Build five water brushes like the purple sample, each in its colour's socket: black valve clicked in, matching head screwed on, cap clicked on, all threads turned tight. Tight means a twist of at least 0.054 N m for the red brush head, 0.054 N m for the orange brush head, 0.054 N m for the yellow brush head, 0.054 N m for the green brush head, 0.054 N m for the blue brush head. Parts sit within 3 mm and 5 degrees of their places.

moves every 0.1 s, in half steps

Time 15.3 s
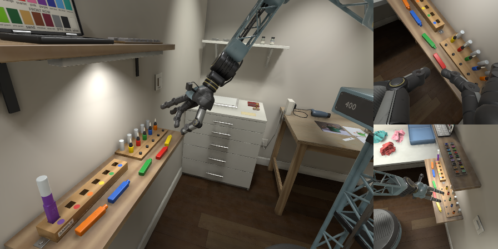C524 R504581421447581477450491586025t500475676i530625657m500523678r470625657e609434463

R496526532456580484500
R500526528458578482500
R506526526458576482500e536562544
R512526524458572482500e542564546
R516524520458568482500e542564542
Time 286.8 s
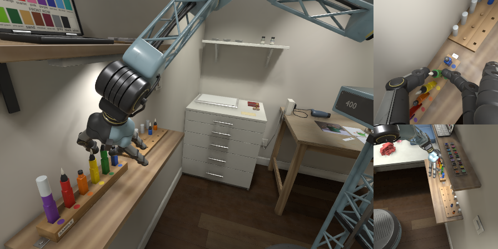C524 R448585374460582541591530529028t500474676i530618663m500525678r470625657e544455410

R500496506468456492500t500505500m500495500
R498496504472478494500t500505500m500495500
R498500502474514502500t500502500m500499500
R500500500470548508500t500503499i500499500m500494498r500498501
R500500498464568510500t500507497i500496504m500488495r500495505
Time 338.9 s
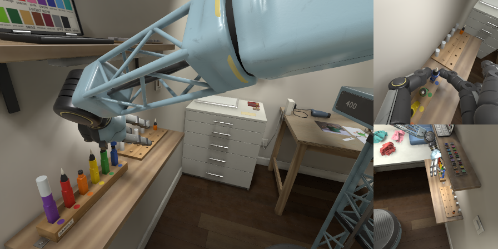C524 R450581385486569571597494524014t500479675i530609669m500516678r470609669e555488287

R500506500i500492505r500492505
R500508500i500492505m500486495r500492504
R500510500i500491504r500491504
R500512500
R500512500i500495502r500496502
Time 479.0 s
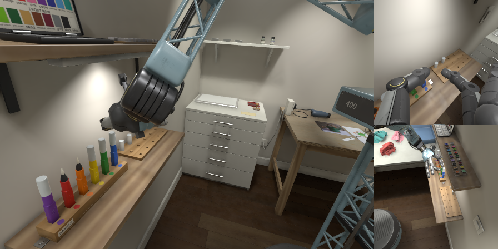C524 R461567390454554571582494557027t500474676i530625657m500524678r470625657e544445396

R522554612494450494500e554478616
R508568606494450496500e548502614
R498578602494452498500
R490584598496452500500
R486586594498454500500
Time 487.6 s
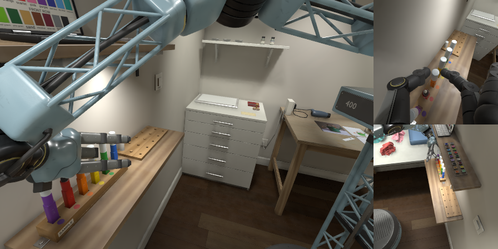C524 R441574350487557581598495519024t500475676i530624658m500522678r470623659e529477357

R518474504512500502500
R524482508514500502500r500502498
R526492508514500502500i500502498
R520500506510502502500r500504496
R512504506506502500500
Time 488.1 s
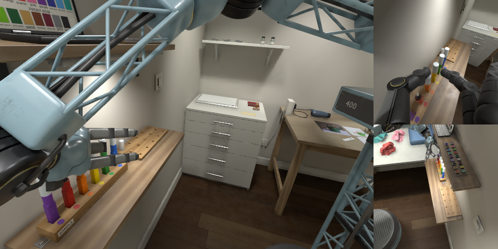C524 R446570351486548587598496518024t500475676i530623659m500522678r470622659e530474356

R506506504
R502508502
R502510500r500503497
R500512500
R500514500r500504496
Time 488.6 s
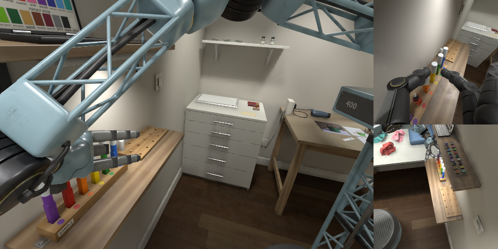C524 R447571352486547587598495518023t500476676i530623659m500522678r470622660e529475355

R500518498
R502522498r500503497
R502524500t500499500
R502526500
R500528500t500497501
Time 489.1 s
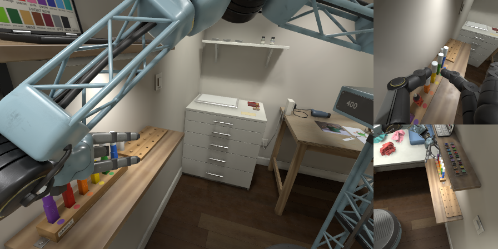C524 R447572352486546587598497517020t500479674i530623659m500522678r470621661e529476355

R500530500r500503497
Rt500495502
Rt500494503
Rt500493503r500503497
hold
Rt500492503r500503497
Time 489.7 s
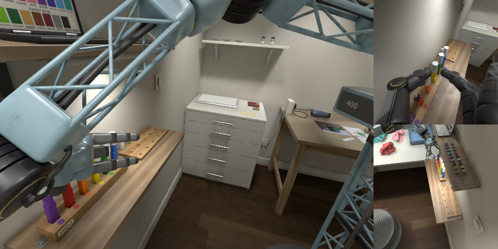C524 R446572352485546587598498517021t500478675i530623659m500522678r470618662e529476355

R502524500r500503497
R504506498t500492503r500503497
R502486498r500503497
R500476498t500494503
R502474502500498496500t500495502m500502500r500505496
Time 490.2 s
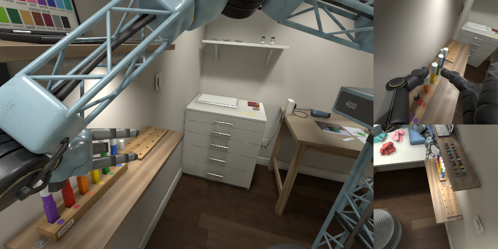C524 R447569352486547587598496518028t500471678i530623659m500522678r470615665e530474355

R520480514498492498500t500501499r500506495
R538486532494482496500t500504498e514434564
R552492552492474494500r500505496
R558496562490468494500r500505496
R558504566490464494500r500505496
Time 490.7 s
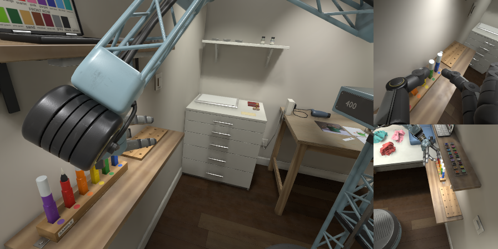C524 R457567362470552580592494538027t500474676i530623659m500524678r470622659e534457371

R556516578492458494500r500503497
R552530594492452492500
R538548604492448494500e546454614
R522558606492448496500e542478616
R504570608494450496500e534502612
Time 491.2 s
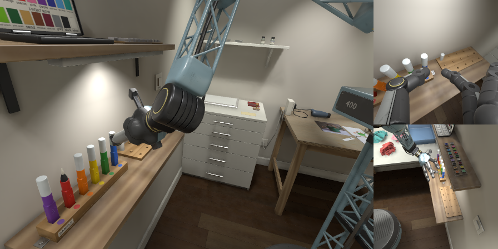C524 R465577385442558558568494573027t500474676i530623659m500524678r470624657e545443397

R490572606496452498500e528522604
R476574604498456500500e524540604
R468576602500458502500
R460568594500462504500
R462558580500466504500
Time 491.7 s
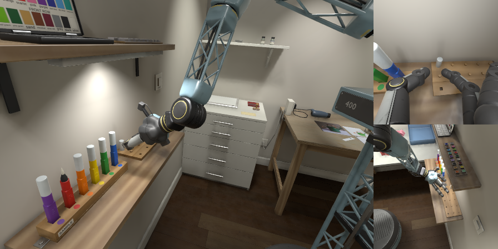C524 R458595409426558533537495593027t500474676i530623659m500524678r470624657e551452422

R466538556500474504500
R470522534500482504500
R478508514500490504500
hold
hold
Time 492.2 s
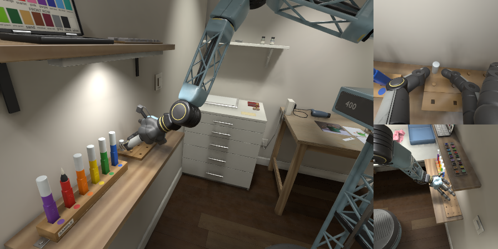C524 R453599415421556524526495596027t500474676i530623659m500524678r470624657e554459431

hold
hold
hold
hold
hold
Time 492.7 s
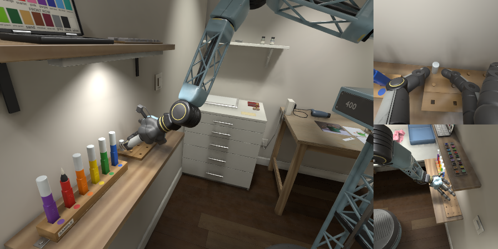C524 R453599415421556525527495596027t500474676i530623659m500524678r470624657e554459431

hold
hold
hold
R494502504
R486506506
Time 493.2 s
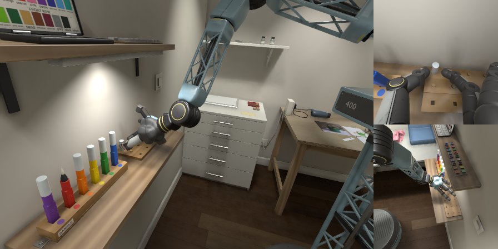C524 R453599415421556525527495596027t500474676i530623659m500524678r470624657e554459431

R478508506
R476506506
R480504506
R486502504
R492502502
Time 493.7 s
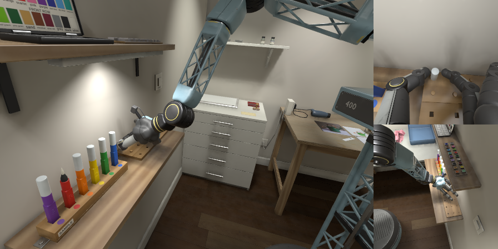C524 R448601417421556525527495596027t500474676i530623659m500524678r470624657e552461431

hold
hold
Rt500502500i500502498m500498500
Rt500506500m500495500
hold
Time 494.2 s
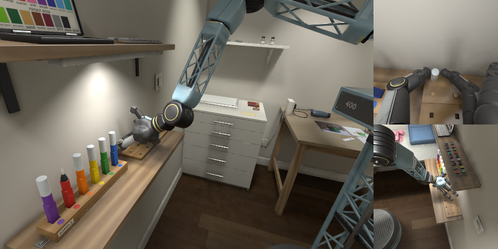C524 R447601417421556525527495596022t500477676i530623659m500521678r470624657e552462431

Rt500506500i500502498m500495500
Rt500501500m500499500
Rt500502499i500501499m500497499r500497502
Ri500499500r500495505
Rt500503499i500499501m500496499r500494505
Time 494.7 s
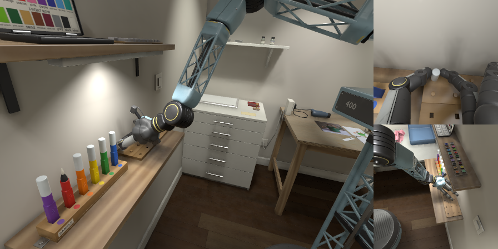C524 R447601417421556525527495596017t500479676i530619662m500519678r470622660e552462431

Rr500495504
Ri500501499r500496503
Rr500498502
hold
R500494500i500499501m500496499r500498501
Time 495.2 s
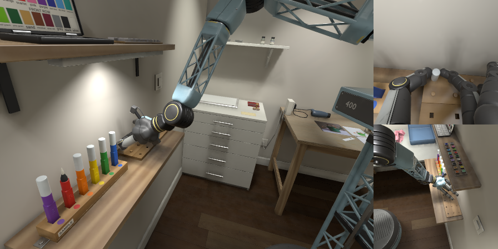C524 R447601417421556525527495596016t500480676i530619662m500519678r470617663e552462431

R500482500i500497502r500500499
R510474488
R528472468i500499500r500501500
R544470442498508500500i500499501r500499501
R556464422498520496500
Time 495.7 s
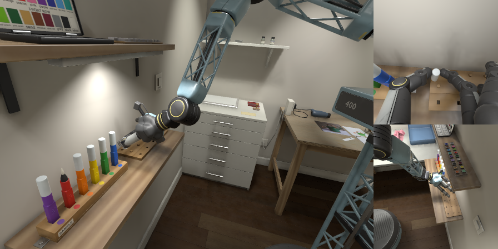C524 R454594409422556527530496595016t500480676i530617663m500519678r470616664e553455428

R556456406496530494500r500499500
R552452396496538492500r500500499
R544452396496542492500i500500499e474456400
R536452394496544492500e474468400
R524452392498548492500i500500499e472480398
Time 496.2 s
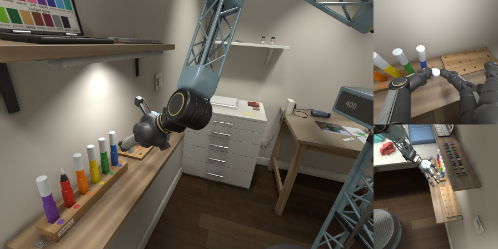C524 R466583385438562547559497581016t500480676i530615664m500519678r470615664e548443406

R512450388498552494500e468494394
R496452386500554496500e464514392
R480454388502556496500e460532392
R466458396504554498500e458550394
R452462410506550500500
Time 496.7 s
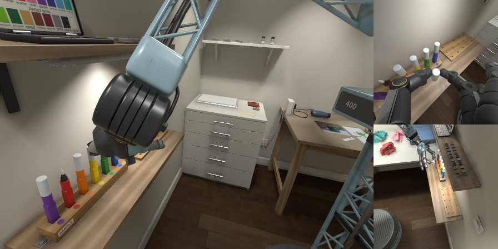C524 R463571359467563570589495546016t500480676i530615664m500519678r470615664e539447380

R446470422506546502500
R442476438506540502500
R442482450506534502500
R442484460508528502500
R444486466508524504500
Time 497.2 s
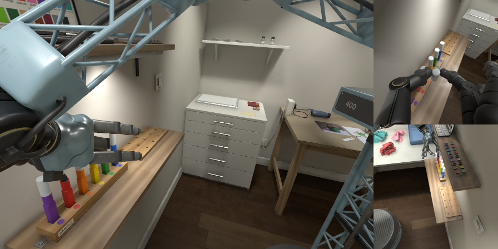C524 R449565345491559580599494515016t500480676i530615664m500519678r470615664e532465358

R446490472508522504500
R448494478506520504500
R456500484504512504500
R468506488
R482506496
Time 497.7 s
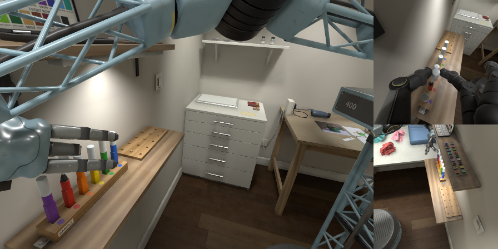C524 R440565340501556583600495503016t500480676i530615664m500519678r470615664e530484343

R492504500502498500500
hold
hold
hold
R500498502500500502500
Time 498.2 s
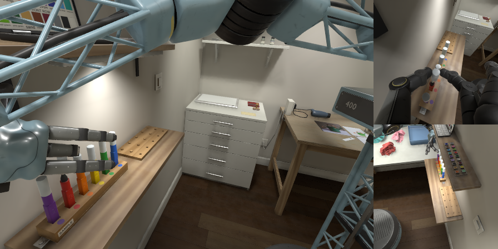C524 R439566340500556583600495504016t500480676i530615664m500519678r470615664e530485342

hold
R500500500
hold
hold
R498500498498500496500
R496502496494500494500
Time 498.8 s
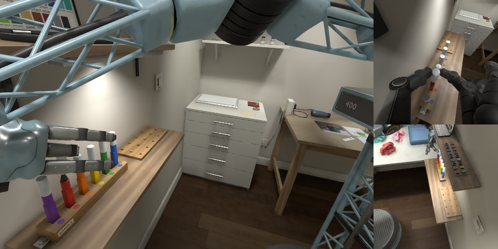C524 R438566340501557582600494503016t500480676i530615664m500519678r470615664e530485341

R494504494
R496508496
R500516498
R500522500
R500524502
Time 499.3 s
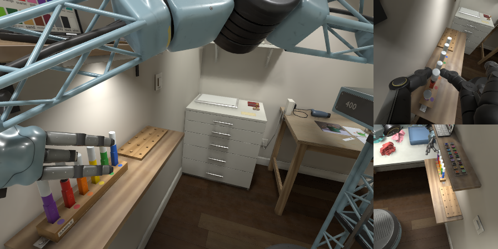C524 R438569339501558582600493504016t500480676i530615664m500519678r470615664e529489340

R500526502
R500524500
R500524500t500502500m500497499
R500522500t500501500m500499500
R500516500t500499500m500501500
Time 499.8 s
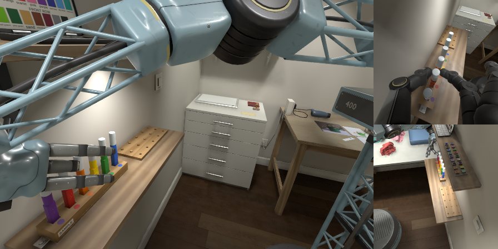C524 R438576339501558582600493503017t500479676i530615664m500519678r470615664e529493339

R500508500
Rt500499500m500501500
Rt500498500m500501500
Rt500497500m500502500
Rm500502500
Ri500504497r500505497
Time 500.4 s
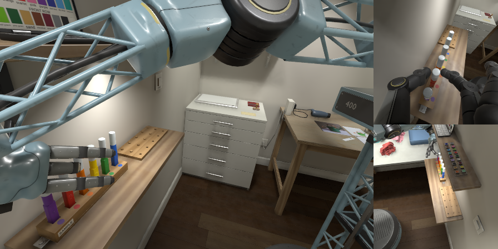C524 R438576339501558582600493504023t500476676i530615664m500522679r470615664e529494339

R500498500i500506496r500506496
R500496500i500506496r500506496
R500488500502500500500i500506496r500505496
R502478500506500500500
R508472500510500500500i500502498
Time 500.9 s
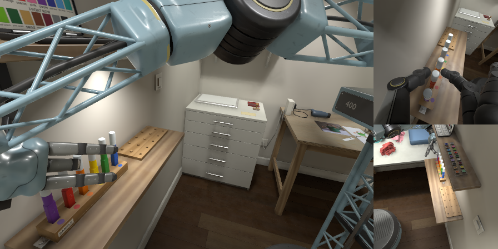C524 R438573339501556583600493503024t500476676i530624658m500522679r470624658e529493339

R518474500512500500500
R526482500514500500500
R526492502514500498500
R520500502510500498500
R512502502
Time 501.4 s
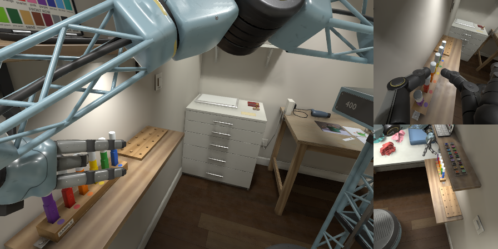C524 R443570340501547588600492503024t500476676i530624657m500522679r470624657e530489338

R506504502502502500500
R502508500
R502512498
R500512500
R502516502
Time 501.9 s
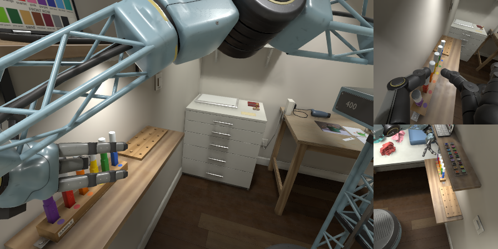C524 R444571340501546589600493502023t500476676i530624657m500522679r470624657e530491338

R500520500
R500524498
R502526500
R502530500t500497501
R502530500
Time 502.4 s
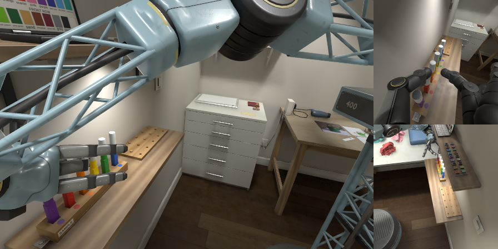C524 R443572340501546589600495502021t500479675i530624657m500522679r470624657e530492337

R502530500498498494500t500496502
Rt500495502
Rt500494502
Rt500493503
Rt500492503
R504526500t500492503
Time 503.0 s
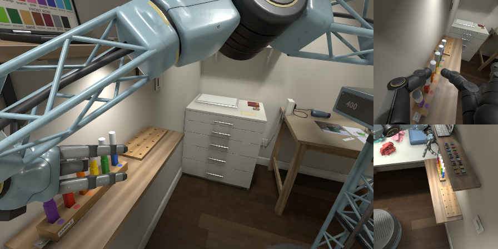C524 R443572340500546589600495502021t500478675i530624657m500522679r470624657e530492337

R504508500t500492503
R502488500t500492503
R500478500
R502474498t500494501m500501499
R522472494498494498500t500497499m500505499
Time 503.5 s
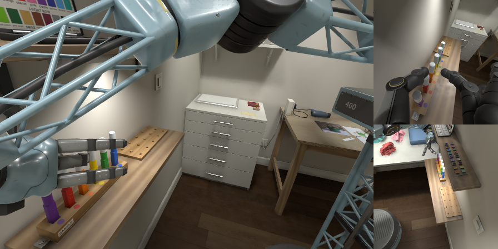C524 R444568339501547588600493503029t500470678i530624657m500522678r470624657e530488338

R542470490496488500500t500496499m500508500
R564464486494486500500t500495498m500511500
R578466482494486500500t500492499m500511500
R586472478494484498500t500490499m500512500
R590474476496484498500t500488500m500512500
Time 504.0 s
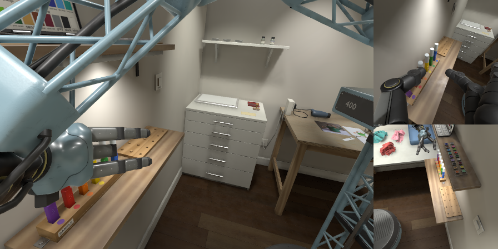C524 R459561335489550586598493516050t500462676i530624657m500536678r470624657e533464348

R590476478496484498500t500488500m500512500
R574482480496488498500t500491500
R552488486496492498500t500494500
R526494492
hold
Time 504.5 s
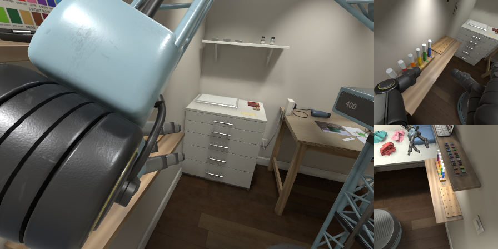C524 R474557331480552583596494527073t500451676i530624657m500547678r470624657e538450352

hold
R500500502500500500500
hold
hold
hold
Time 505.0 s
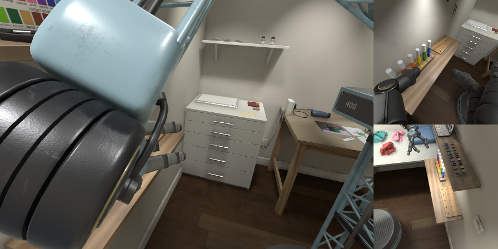C524 R475556331480552583596494527074t500450676i530624657m500547678r470624657e538450352

hold
R500500500
hold
hold
hold
